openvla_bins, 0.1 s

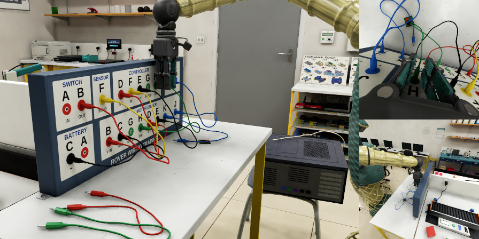R -45 -123 1125, -1 97 25, -45 22 -87, 24. Camera 1233, 1 -97 -25

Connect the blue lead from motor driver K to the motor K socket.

129 126 127 128 128 128 54
